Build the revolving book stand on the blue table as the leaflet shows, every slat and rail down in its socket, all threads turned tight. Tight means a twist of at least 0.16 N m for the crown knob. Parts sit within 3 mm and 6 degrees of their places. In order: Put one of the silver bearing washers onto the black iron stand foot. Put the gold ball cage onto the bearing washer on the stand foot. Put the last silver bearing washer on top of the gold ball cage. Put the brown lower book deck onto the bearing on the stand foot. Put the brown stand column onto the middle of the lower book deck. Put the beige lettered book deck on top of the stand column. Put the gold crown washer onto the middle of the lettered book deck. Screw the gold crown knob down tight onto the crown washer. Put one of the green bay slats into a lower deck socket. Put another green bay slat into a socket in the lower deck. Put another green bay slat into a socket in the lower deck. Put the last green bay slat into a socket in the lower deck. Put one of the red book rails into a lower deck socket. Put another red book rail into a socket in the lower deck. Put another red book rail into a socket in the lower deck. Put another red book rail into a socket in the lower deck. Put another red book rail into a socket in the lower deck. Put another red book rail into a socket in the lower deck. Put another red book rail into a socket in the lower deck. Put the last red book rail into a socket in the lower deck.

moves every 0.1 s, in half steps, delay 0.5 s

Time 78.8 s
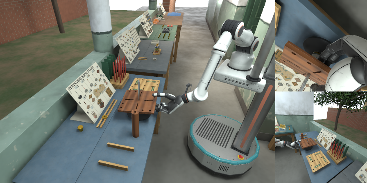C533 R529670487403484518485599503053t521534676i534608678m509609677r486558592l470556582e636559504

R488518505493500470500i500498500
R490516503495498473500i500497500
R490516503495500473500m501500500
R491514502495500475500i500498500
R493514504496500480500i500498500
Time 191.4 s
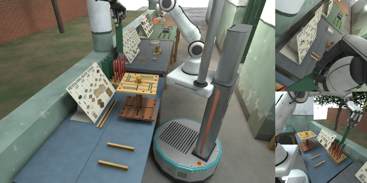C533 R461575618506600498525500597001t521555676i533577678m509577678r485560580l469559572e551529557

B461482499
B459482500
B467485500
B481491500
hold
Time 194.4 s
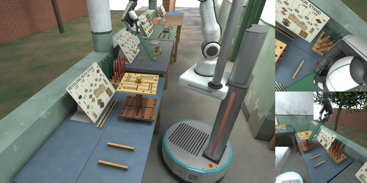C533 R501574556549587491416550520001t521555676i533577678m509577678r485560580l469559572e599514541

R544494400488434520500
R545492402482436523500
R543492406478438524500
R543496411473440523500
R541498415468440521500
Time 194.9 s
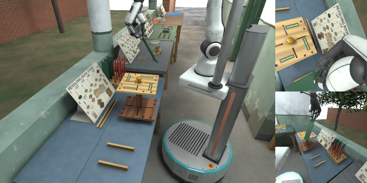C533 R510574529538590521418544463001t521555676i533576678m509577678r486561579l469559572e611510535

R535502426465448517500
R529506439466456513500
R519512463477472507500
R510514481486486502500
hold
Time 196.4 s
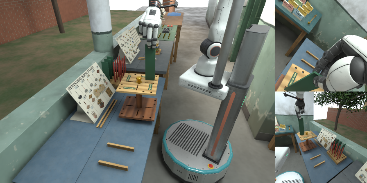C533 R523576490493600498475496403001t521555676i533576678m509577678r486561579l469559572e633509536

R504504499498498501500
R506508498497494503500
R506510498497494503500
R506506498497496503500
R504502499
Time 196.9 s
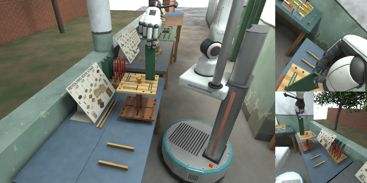C533 R523576490493600498475496403001t521555676i533576678m509577678r486561579l469559572e633509536

hold
hold
R501500502
R500500497
R500502497
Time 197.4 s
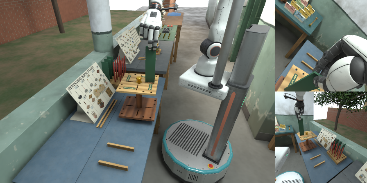C533 R524579489491600496479494402001t521555676i533576678m509577678r486561579l469559572e634509536

R500502500
R500504500
R500504500
R501506502
R501508502
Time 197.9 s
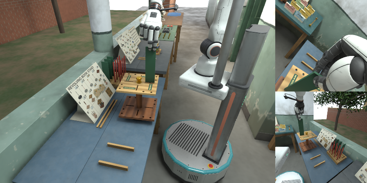C533 R524579488491600496479494402001t521555676i533576678m509577678r486561579l469559572e633509536

R501510502
R501510502
R503508503
hold
hold
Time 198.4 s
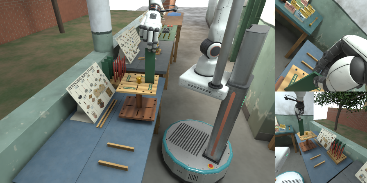C533 R523581488491600496479494402001t521555676i533576678m509577678r486561579l469559572e633509536

R501522502
R501550502
R501574502
R503588503
R504594502
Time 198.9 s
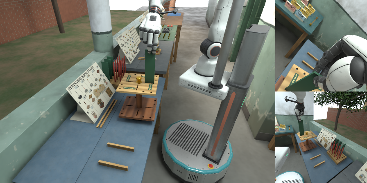C533 R523583488491600496479494402001t521555676i533576678m509577678r486561579l469559572e632509536

R503594500
R503594500
R504588502
R503568503
R503546503
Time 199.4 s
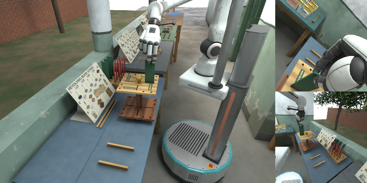C533 R523601488492600496479494402001t521555676i533576678m509577678r486561579l469559572e629509535

R503522500
R503504500
hold
hold
R501506502
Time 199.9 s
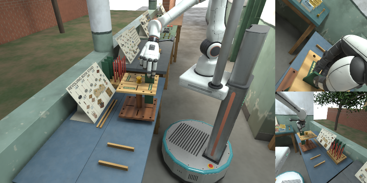C533 R523624487492600496479494402001t521555676i533576678m509577678r486561579l469559572e620509534

R501514504
R501516504
R501510502
R501504502
hold
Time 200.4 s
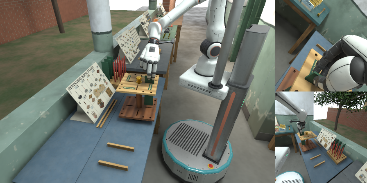C533 R523625487491600496479494402000t521555676i533576678m509577678r486561579l469559572e618509534

hold
hold
R504500502498500501500
hold
R503502503498500501500
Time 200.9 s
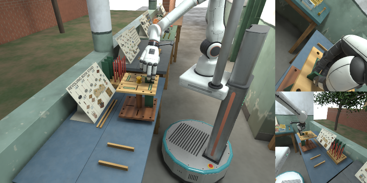C533 R523629488491600496479494402001t521555676i533576678m509577678r486561579l469559572e616510534

R503506503
R503510500
R503510500
R503510500
R503510503t503517494i499491497m499490495
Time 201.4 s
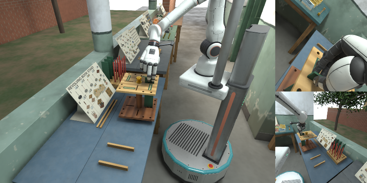C533 R523629488491599495479493402001t521555676i533576678m509577678r486561579l469559572e616509534

R503510500
R503510500
R501498502
hold
hold
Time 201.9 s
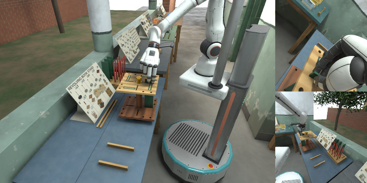C533 R523632488490599495479493402000t521555676i533576678m509577678r486561579l469559572e615510534

hold
R503498500
hold
Rt502515495i498492497m500492496
Rt501507498i499497499m500496498
Rt500499500i500501500m499500500
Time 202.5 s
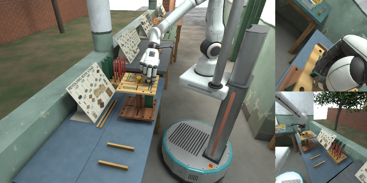C533 R523633488490599495479493403001t521555676i534576678m508577678r486561579l469559572e614510534

R504498502m499501500
Rt500499500i500502500m500502500
Rt500498500i500502500m500502500
Rt501496500i500504500m500504500
Rt501489500i500510500m500509500r500500504l501498505
Rt501488500r500498505l500498505
Rt500489500i499506500r500497510l501497509
Rt500493500r500499506
Rr500500505l500500504
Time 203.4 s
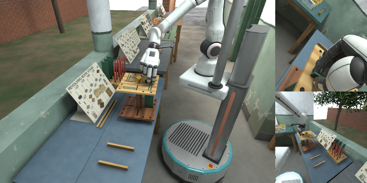C533 R524633488490599495479493403006t521553676i534579678m508580678r486561579l469559572e614510534

R501498502r500500503l501500503
R501488502t500500501r500500503
R501476502t500501501l501500502
R501454502t500505501r500499502l500500501
R501432502t500505500
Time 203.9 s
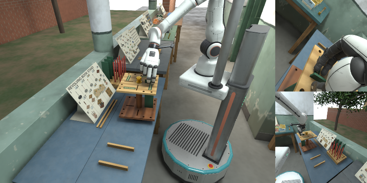C533 R524633488490599495479493403027t521540676i534588678m508589678r486558588l469556581e614510534

R501426502t500504500
R501436502
R501460502r500500501
R501484502
hold
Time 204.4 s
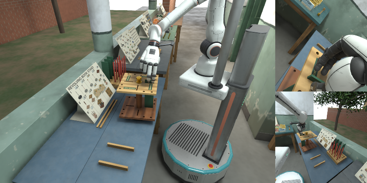C533 R524627488490599495479493403028t522540677i534588678m508589678r486558592l470556584e618509534

hold
hold
B506503500
B519508500
B533514500
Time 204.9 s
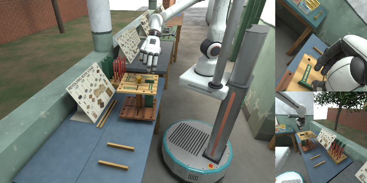C533 R524614488490599495479493403024t522544677i533588678m508589678r486557594l469555584e625509535

B541517500
B541518500
B533514500
B519508499
hold
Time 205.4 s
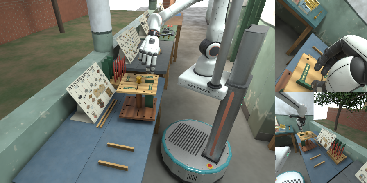C533 R521614489490599495479493403024t522544677i534588678m508589678r486557594l469555584e621509536

hold
hold
hold
hold
hold
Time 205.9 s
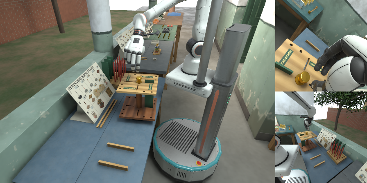C533 R500614495491599495479493403024t522544677i533588678m508589678r486557594l469555584e602509541

hold
R491502518510510497500i500501500
R477506535523522491500
R468508548530532485500
R461508559531540481500
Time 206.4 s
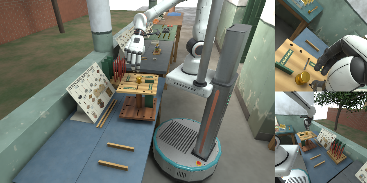C533 R501614495490599495479493403024t522544677i533588678m508589678r486557594l469555584e602509541

R453510571532546476500
R448512578531550474500
R443516585526554472500
R443516590521556472500
R442516596516558473500
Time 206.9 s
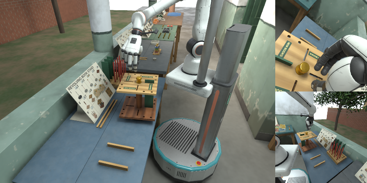C533 R497616502498600510465508407024t522544677i534589678m508589678r486557594l469555584e599509541

R443516600512560474500
R446518601506562479500
R447518602504564483500
R450516602502564487500
R452514601500564494500
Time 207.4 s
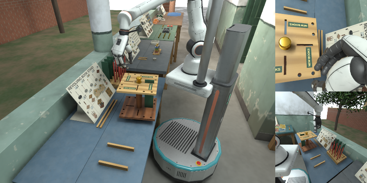C533 R484619524533591525434541438024t522544677i534589678m508589678r486557594l469555584e579513540

R455514601502566499500
R459514597503566503500
R462512595506566508500
R464510591511566509500
R466508587513566510500
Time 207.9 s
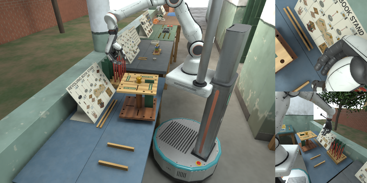C533 R470623549559580499421559485024t522544677i534589678m508589678r486557594l469555584e556523548

R469510581516564510500
R471508577520562512500
R470508573525562511500
R470506570529562510500
R469508566532560507500
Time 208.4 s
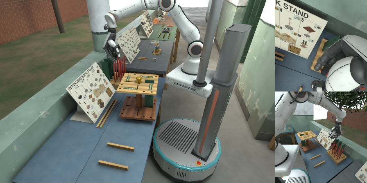C533 R458627574547582467426557536024t522544677i534589678m508589678r486557594l469555584e550529558

R469508560534558503500
R471512559534558500500
R470514557536556496500
R470518551536554493500
R474532540532544491500
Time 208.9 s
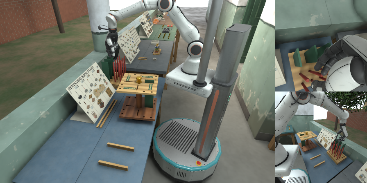C533 R447631594517591463459540582024t522544677i534589678m508589678r486557594l469555584e549531561

R483544530523530493500
R494540515513516497500
R501526504
R503510500502500499500
hold
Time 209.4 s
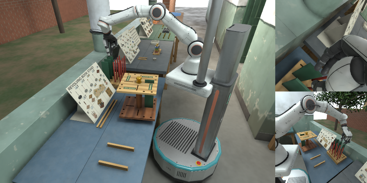C533 R437634612504599488510512599024t522544677i534589678m508589678r486557594l469555584e535546560

R503498500
hold
hold
hold
hold
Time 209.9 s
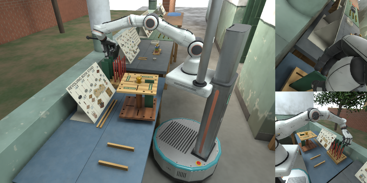C533 R435643617507600498525500597024t522544677i534589678m508589678r486557594l469555584e526559561

R504496499
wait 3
R505498503t500504500i500496500m501497500
R505498506t500506500i500494500m501495500
R505498506t500506500i500494500m500495500
Rt500506500i500494500m500494500
Rt499506500i500494500m500494500
Rt499505500i500494500m500494500
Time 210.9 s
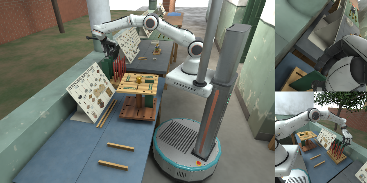C533 R435643616507600498525500597024t522544677i534589678m508589678r486557594l469555584e526559560

Rt500506500i500493500m500494500
Rt500502499i500498499m500499499
Rt501509497i499496498m500497498r500500498l501500499
Rt502516494i498494497m499494496r500500496l501501496
Rt502520493i498491497m499491496r500500496
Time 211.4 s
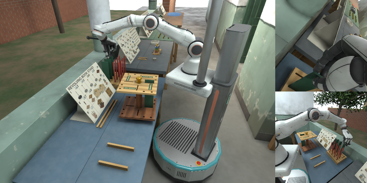C533 R435643617507600498525500597006t521553677i534580679m509580678r486557594l469555584e527559561

Rr500500496l501501496
Ri498490496r500500496l501501497
Rr500500496l501501497
R503494500r500501496l500501497
R503478500m499491496r500501496l500501497
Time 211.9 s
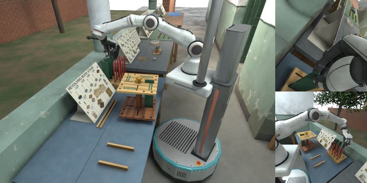C533 R435643617507600498525500597001t521555677i534578678m509578678r486557591l470556582e527559561

R503460500
R504444499r499501496l500501497
R504434499
R506414498501494502500
R509394495503486503500i498491497r500502498l500501498
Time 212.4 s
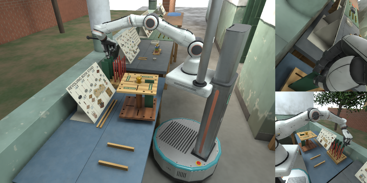C533 R435642617507600498525500597001t521555677i534577678m509578678r486558585l470558577e527559561

R515376493502474506500
R519370492504466507500
R524370488505462509500
R526372481505458509500
R532380460504458507500
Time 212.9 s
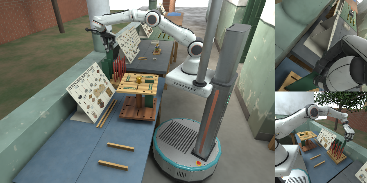C533 R436624617506600499521499598001t521555677i534577678m509578678r486559581l469559573e529553560

R539394435502458509500
R546416409501462507500
R550436395501466504500
R549454388500470503500
R549464385500474503500
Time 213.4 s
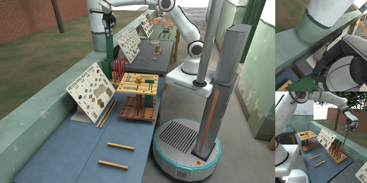C533 R440590613498600504487495599001t521555677i534577678m509578678r486560580l469560572e549529555

R551474381498476501500
R551480381497478500500
R550484379497480500500
R547488379497480500500
R547494379497480497500
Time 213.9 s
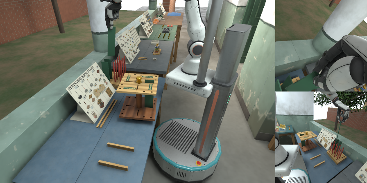C533 R452571586491600505455492589001t521555677i534577678m509578678r486560580l469560572e577513545

R549496378497482497500
R547498379497484497500
R547498379497482497500
R547498379497480497500
R550498379497480497500
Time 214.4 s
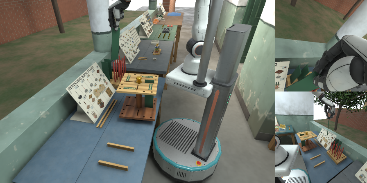C533 R465567552489599504438490578001t521555677i534577678m509578678r486560580l469560572e598509541

R550500379498480494500
R549502378498480494500
R549504378498478494500
R552504382500476494500
R556510390502472493500
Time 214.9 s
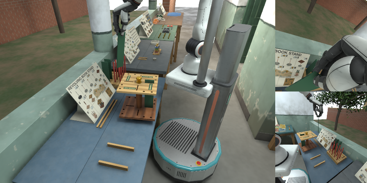C533 R477567519489599503425489565001t521555677i534577678m509578678r486560580l469560572e606509542

R555518404502468490500
R551528428507468489500
R544534453507470489500
R526532475504480492500
R509522492499492496500
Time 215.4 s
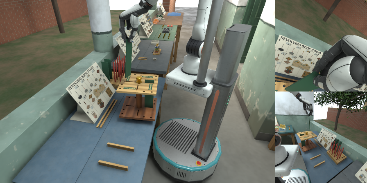C533 R491568486491600504413491548001t521555677i534577678m509578678r486560580l469560572e605509542

R502512499
hold
hold
hold
hold
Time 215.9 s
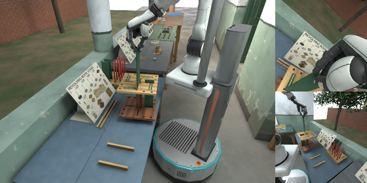C533 R502575472497600509403495525001t521555677i534577678m509578678r486560580l469560572e604509542

R500500503
R498500504500498500500
hold
hold
hold
R501504502501496502500
